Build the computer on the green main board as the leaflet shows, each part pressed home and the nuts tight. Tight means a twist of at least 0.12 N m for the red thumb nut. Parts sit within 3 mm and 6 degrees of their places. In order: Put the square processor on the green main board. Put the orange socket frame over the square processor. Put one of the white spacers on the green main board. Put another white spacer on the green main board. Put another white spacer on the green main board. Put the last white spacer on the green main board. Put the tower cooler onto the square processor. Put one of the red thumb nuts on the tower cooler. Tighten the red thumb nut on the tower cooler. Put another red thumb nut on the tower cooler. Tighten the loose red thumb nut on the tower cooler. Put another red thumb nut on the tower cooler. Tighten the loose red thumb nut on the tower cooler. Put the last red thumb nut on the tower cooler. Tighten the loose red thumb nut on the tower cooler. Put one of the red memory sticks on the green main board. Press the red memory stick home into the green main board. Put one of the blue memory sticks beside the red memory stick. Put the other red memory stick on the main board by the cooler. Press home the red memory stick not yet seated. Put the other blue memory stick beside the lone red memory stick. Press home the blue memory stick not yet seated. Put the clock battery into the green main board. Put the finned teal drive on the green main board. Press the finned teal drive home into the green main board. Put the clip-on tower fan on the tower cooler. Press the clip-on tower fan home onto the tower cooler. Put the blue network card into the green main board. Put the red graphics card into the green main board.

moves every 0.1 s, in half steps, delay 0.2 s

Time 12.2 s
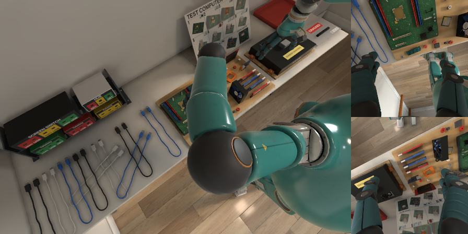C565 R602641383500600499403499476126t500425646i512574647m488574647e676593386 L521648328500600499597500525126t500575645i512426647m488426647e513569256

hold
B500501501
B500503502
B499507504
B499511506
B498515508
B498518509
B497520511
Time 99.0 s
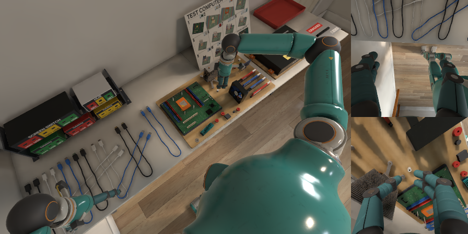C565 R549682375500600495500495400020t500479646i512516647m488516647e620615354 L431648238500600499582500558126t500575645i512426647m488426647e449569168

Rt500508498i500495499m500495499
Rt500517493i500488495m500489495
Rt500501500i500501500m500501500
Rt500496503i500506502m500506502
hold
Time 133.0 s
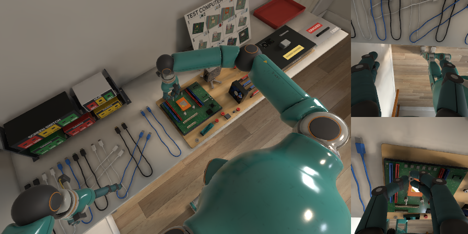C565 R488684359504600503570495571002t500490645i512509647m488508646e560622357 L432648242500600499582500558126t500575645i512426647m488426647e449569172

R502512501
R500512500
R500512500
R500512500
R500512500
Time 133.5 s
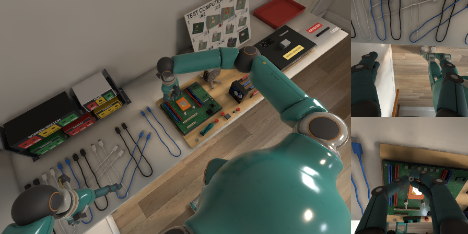C565 R488687359504600503570495571002t500490645i512509647m488508646e560624357 L432648242500600499582500558126t500575645i512426647m488426647e449569172

R500512500
R500510500
R500510500
hold
hold
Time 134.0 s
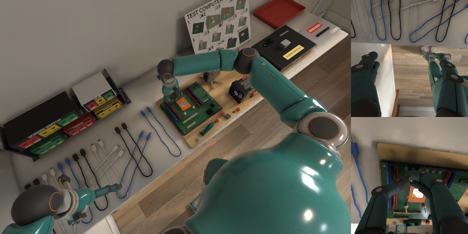C565 R488690359504600503570495571002t500490645i512509647m488508646e560626357 L432648242500600499582500558126t500575645i512426647m488426647e449569172

hold
Rt500501500
Rt500501500i500499500
Rt500499500i500501500m500502500
Rt500497500i500503500m500503500
Rt500496500i500505500m500505500
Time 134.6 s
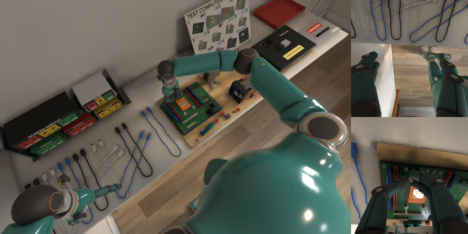C565 R488691359504600503570495571002t500490646i512509647m488508646e560626357 L432648242500600499582500558126t500575645i512426647m488426647e449569172

Ri500504500
Ri500503500
Rt500499500
R500498500t500499500m500501500
R500494500t500499500m500501500
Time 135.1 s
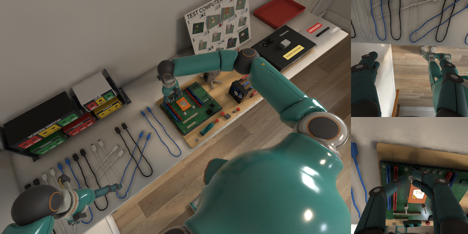C565 R488691359504600503570495571011t500486646i512514647m488513646e560626357 L432648242500600499582500558126t500575645i512426647m488426647e449569172

R502486501
R502472501
R499452502
R500432500
R507416504
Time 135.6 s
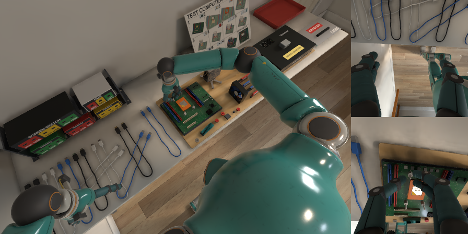C565 R488684359503600503570495571012t500485646i512514647m488514646e561623357 L432648242500600499582500558126t500575645i512426647m488426647e449569172

R520402517e519444507
R540414537500502500500e537448512
R567450562e562472518
R584482577498502499500e577492520
R591498581498504499500e581498518
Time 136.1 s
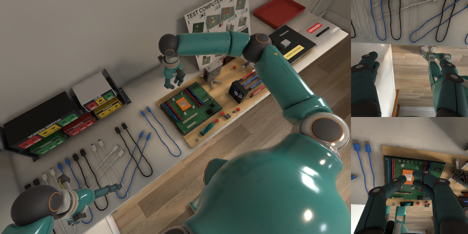C565 R496663367503600504571495571012t500485646i512514647m488514646e569612360 L432648242500600499582500558126t500575645i512426647m488426647e449569172

R592500582e580498513
R591498584500502500500e574496507
R590502583501504498500
R590502583
R590502583500502500500
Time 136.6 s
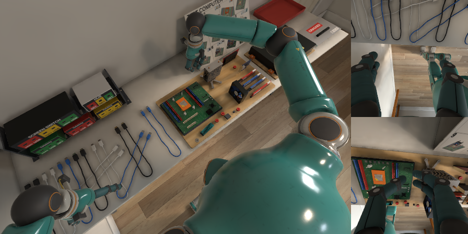C565 R521663389503600503573495568012t500485646i512514647m488514646e589611363 L432648242500600499582500558126t500575645i512426647m488426647e449569172

R592500582500504500500
R591500581
R590500583501502498500e529494495
R590500583501502498500e519494496
R588500582502504501500e507498500
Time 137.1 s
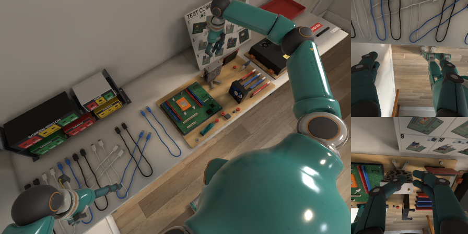C565 R546663412504600503574495567012t500485646i512514647m488514646e601611362 L432648242500600499582500558126t500575645i512426647m488426647e449569172

R587510579
R576532570501502498500
R557556553
R526578526
R507576507
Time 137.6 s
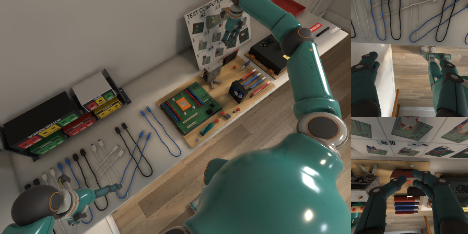C565 R567670431504600503576495565012t500485646i512514647m488514646e599614363 L432648242500600499582500558126t500575645i512426647m488426647e449569172

R498550499
R497522501
hold
hold
hold
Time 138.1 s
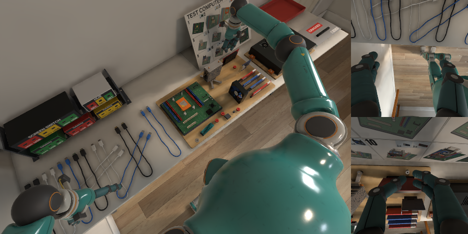C565 R567681432504600503576495565012t500485646i512514647m488514646e598620363 L432648242500600499582500558126t500575645i512426647m488426647e449569172

hold
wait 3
R500526493
R500550488500502500500
R500562488
R501558491
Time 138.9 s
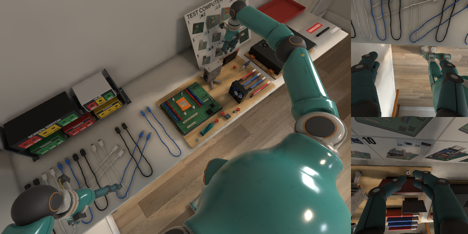C565 R567687431504600503576495564012t500485646i512514647m488514646e600622363 L432648242500600499582500558126t500575645i512426647m488426647e449569172

R499542494e503512499
R498520499
hold
hold
Rt500499500
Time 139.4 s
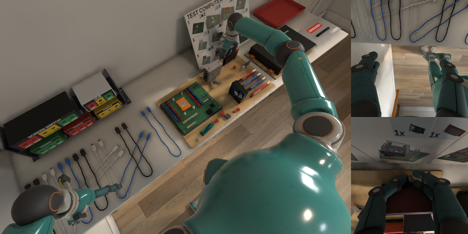C565 R567696429504600503577495564012t500485646i512514647m488514646e601626363 L432648242500600499582500558126t500575645i512426647m488426647e449569172

Rt500505500i500494500m500495500
hold
Ri500494500m500495500
Rt500505500i500494500m500495500
Rt500506500i500495500m500495500
Rt500502499i500499499m500499499
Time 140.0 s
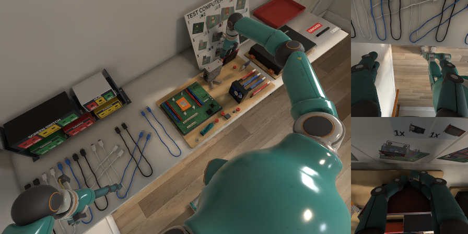C565 R567696429504600503577495564003t500489646i512508647m488509647e600626363 L432648242500600499582500558126t500575645i512426647m488426647e449569172

R502502501500500500500m500500499
hold
R502502501i500501500
hold
hold
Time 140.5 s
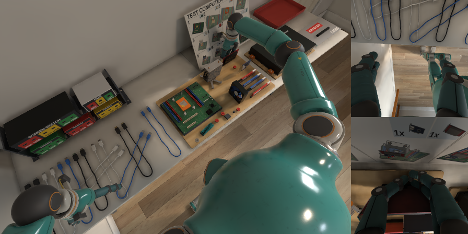C565 R567696429504600503577495564002t500489646i512507646m488510647e601626363 L432648242500600499582500558126t500575645i512426647m488426647e449569172

R500496500
R500492500
R500484500
R500476500
R501450506
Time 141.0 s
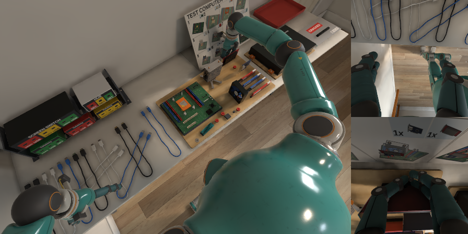C565 R567694429504600503576495564002t500490645i512507646m488510647e601625363 L432648242500600499582500558126t500575645i512426647m488426647e449569172

R502426511
R502416508
R499414502
R487406487
R471406472500502500500
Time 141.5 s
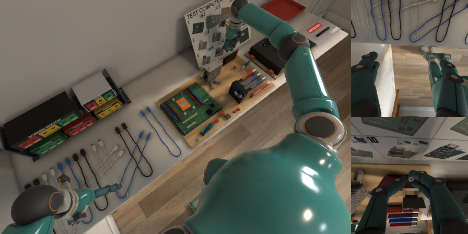C565 R568675431504600503576495564002t500490645i512507646m488510647e601617363 L432648242500600499582500558126t500575645i512426647m488426647e449569172

R443436447e512464496
R421474426500504500500
R412498418
R412504418498504499500
R410506417
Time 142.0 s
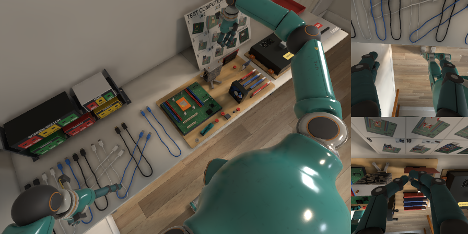C565 R552662416504600504578494563002t500490645i512507646m488510647e603610362 L432648242500600499582500558126t500575645i512426647m488426647e449569172

R409506416499504502500e469502504
R410506417e463498503
R409504419499502502500
R409504419499504502500
R410506417
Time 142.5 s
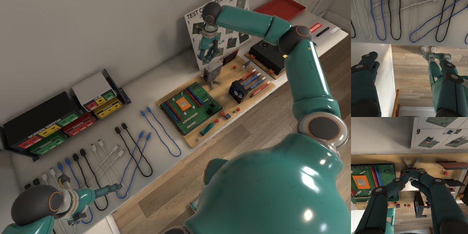C565 R527663393504600504580495560002t500490645i512507646m488510647e594611363 L432648242500600499582500558126t500575645i512426647m488426647e449569172

R410504417500504500500
R413508421e429502493
R421526426499502502500e434508491
R434548439499502502500
R462572466
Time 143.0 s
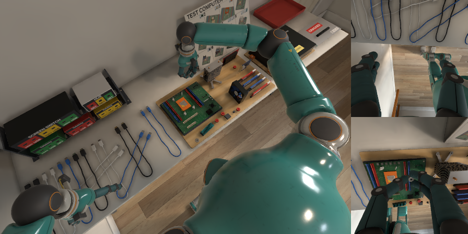C565 R504666372504600503581495558002t500490645i512507646m488510647e576613362 L432648242500600499582500558126t500575645i512426647m488426647e449569172

R486582489
R500564500
R502532501
R500510500
hold
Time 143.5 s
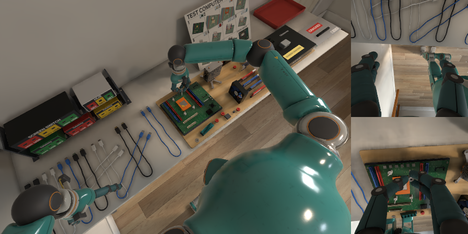C565 R499682367504600503582495557002t500490645i512507646m488510647e572621361 L432648242500600499582500558126t500575645i512426647m488426647e449569172

hold
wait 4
R500502500
R500506500498500499500
R500508500
R500508500
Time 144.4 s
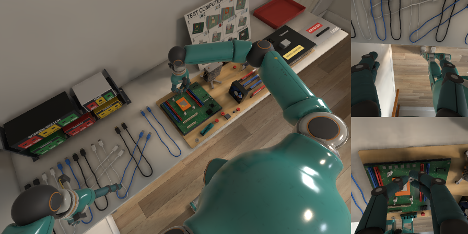C565 R499683367504600502582495557002t500490645i512507646m488510647e572622361 L432648242500600499582500558126t500575645i512426647m488426647e449569172

R500508500
R500508500
R499510502
R499512502
R500512500
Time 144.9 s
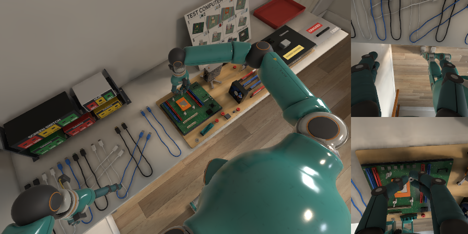C565 R499685367504600502582495557002t500490645i512507646m488510647e571623361 L432648242500600499582500558126t500575645i512426647m488426647e449569172

R500510500
R500510500
R502512501
R502512501
R500512500
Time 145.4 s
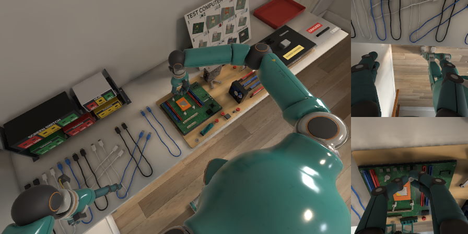C565 R499688367504600502582495557002t500490645i512507646m488510647e571625360 L432648242500600499582500558126t500575645i512426647m488426647e449569172

R500512500
R500510500
hold
hold
hold
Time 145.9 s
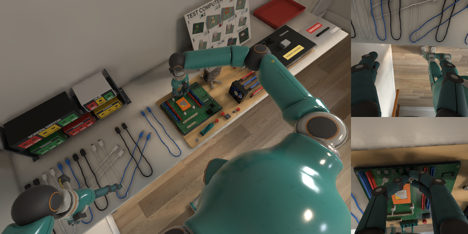C565 R499691367504600502582495557002t500490645i512507646m488510647e571626360 L432648242500600499582500558126t500575645i512426647m488426647e449569172

hold
Rt500501500m500499500
Rt500498500i500502500m500501500
Rt500497500i500503500m500503500
Rt500495500i500505500m500505500
Rt500497500m500504500
Ri500504500m500502500
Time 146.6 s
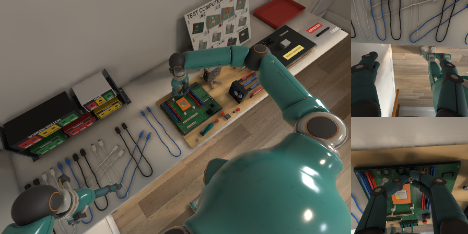C565 R499691367504600502582495557007t500487645i512510646m488512647e571626360 L432648242500600499582500558126t500575645i512426647m488426647e449569172

hold
Rt500499500i500502500
R502496501
R502486501
R500470500
R502456501500496500500t500493500i500508500m500508500e502470504
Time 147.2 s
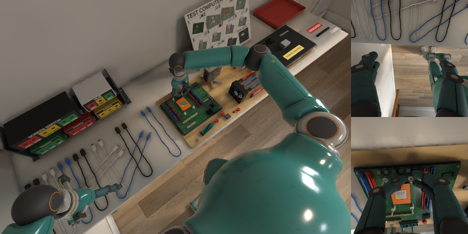C565 R500690367504600502582495557012t500485646i512514646m488514647e572625360 L432648242500600499582500558126t500575645i512426647m488426647e449569172

R507446504500486500500t500484500i500516500m500516500
R518450509500466500500t500477500i500523500m500523500
R530460517498438499500t500474500i500527500m500527500
R537474524498418499500t500473500i500528500m500528500
R541478526498410499500t500476500i500525500m500525500
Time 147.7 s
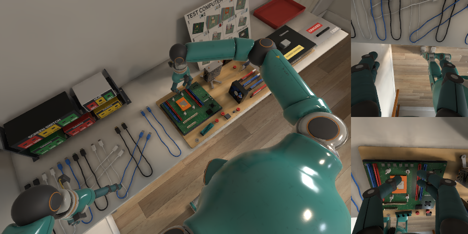C565 R502678369503600503570496572047t500467646i512531647m488531647e576618362 L432648242500600499582500558126t500575645i512426647m488426647e449569172

R542478527498410499500m500516499
R542476524498410499500t500492499e543482503
R542478524498410499500e544482502
R541478526498410499500e542486501
R542480527497410498500e538490500
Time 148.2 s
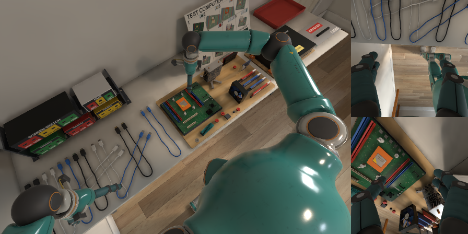C565 R513672376501600504495497600103t500439646i512559647m488559647e588615363 L432648242500600499582500558126t500575645i512426647m488426647e449569172

R541478526497412498500e534486498
R541476526498410499500
R541476526499408497500
R541480526499410497500
R541478526499412497500
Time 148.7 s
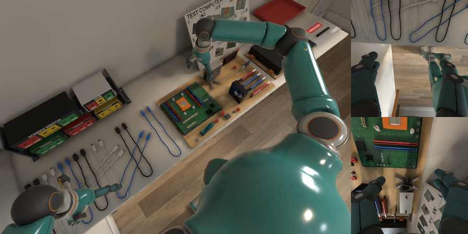C565 R524665383499600501422498563104t500439645i512560647m488560646e598612363 L432648242500600499582500558126t500575645i512426647m488426647e449569172

R541478526499410497500
R541478526499408497500
R541478526499410497500
R541478526499410497500e522486495
R534488521499424497500
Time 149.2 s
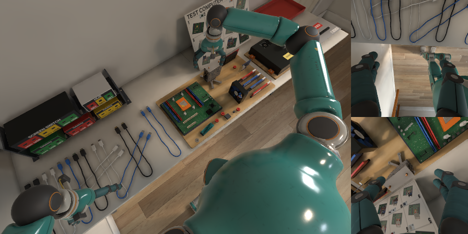C565 R535660390499600500401500484104t500439645i512560647m488560646e605610362 L432648242500600499582500558126t500575645i512426647m488426647e449569172

R519504512498456499500
R507514504500482500500
R502510501
hold
hold
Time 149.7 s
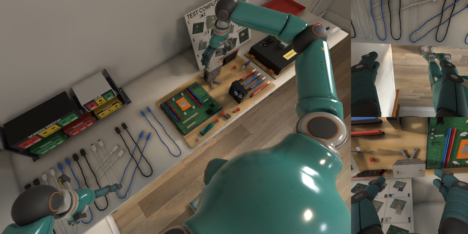C565 R541659393500600500418500442104t500439645i512560647m488560646e608610361 L432648242500600499582500558126t500575645i512426647m488426647e449569172

hold
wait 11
R500518500498500499500
R500538500
R500554500497500501500
R500556500
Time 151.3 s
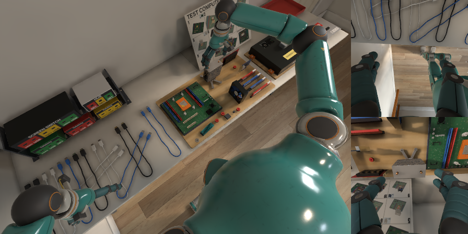C565 R541662393501600499418500442104t500439645i512560647m488560646e608611361 L432648242500600499582500558126t500575645i512426647m488426647e449569172

R500548500
R500534500
R500520500
R500512500
hold
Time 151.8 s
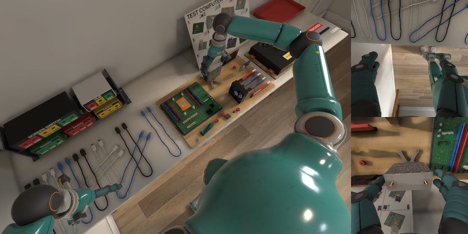C565 R541674393500600498418499442104t500439645i512560647m488560646e608616362 L432648242500600499582500558126t500575645i512426647m488426647e449569172

hold
Rt500507500i500496500m500495500
hold
Ri500496500m500494500
Ri500495500m500494500
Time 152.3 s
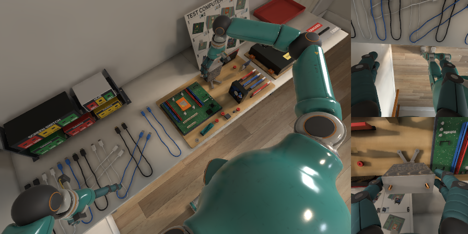C565 R541675393500600498418499442096t500444645i512557647m488557646e608616362 L432648242500600499582500558126t500575645i512426647m488426647e449569172

Rm500494500
Rt500501500i500495500m500494500
Rt500503500i500495500m500494500
Rt500498500i500495500m500499500
Ri500495500
Rt500506500i500497500m500495500
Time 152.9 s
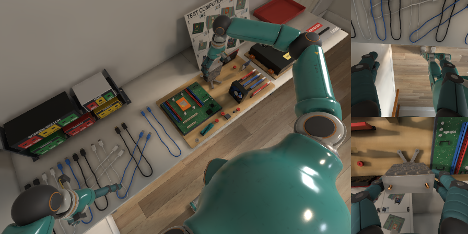C565 R541675393500600498418499442088t500444645i512549647m488550646e608616362 L432648242500600499582500558126t500575645i512426647m488426647e449569172

Rt500519500i500488500m500486500
Rt500529498i500480499m500478499
Rt500531497i500477498m500476498
Rt500531497i500475498m500474498
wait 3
R500498500
R500494500
R500488500
R500482500
R500478500
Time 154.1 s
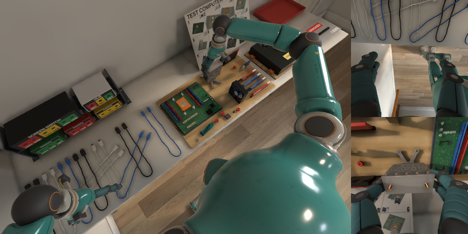C565 R541675393500600498418499442084t500447645i512548647m488548647e608616362 L432648242500600499582500558126t500575645i512426647m488426647e449569172

R499476497
R490460489
R476448475e482474503
R449458449e469480504
R427480428e455496507
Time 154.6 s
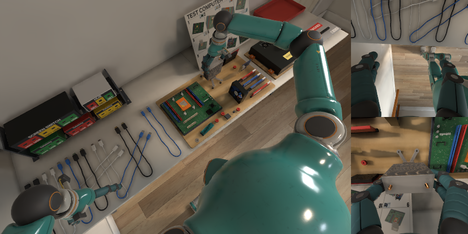C565 R540667392500600499418499442084t500447645i512548647m488548647e607612362 L432648242500600499582500558126t500575645i512426647m488426647e449569172

R416488416e441498507
R416490416
R414486415502500501500
R417492414
R418488417
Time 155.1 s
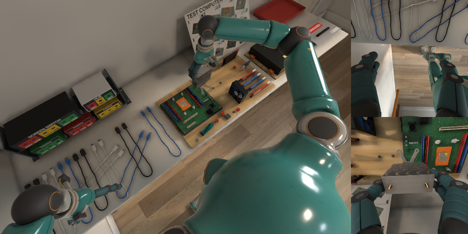C565 R520662372500600499418500442084t500447645i512548647m488548647e591612363 L432648242500600499582500558126t500575645i512426647m488426647e449569172

R422490422e421494490
R448504448e446498492
R477516476e476506497
R496514495
hold
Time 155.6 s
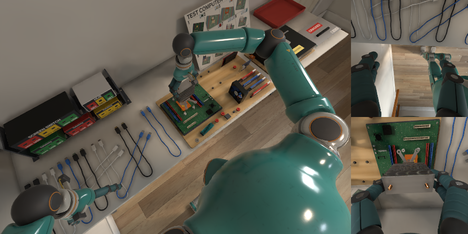C565 R502662353501600499418500442084t500447645i512548647m488548647e575612361 L431648242500600499582500558126t500575645i512426647m488426647e449569172

R500498500
hold
hold
hold
hold
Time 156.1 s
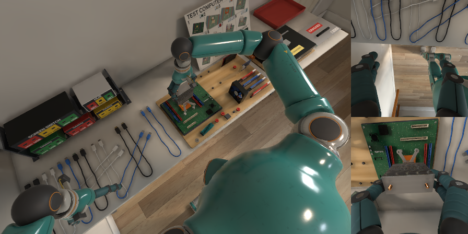C565 R501663353500600499418500442084t500447645i512548647m488548647e575613362 L432648242500600499582500558126t500575645i512426647m488426647e449569172

hold
R500500500
R500502500499500502500
R500504500
R500504500
R501506498
R501508498
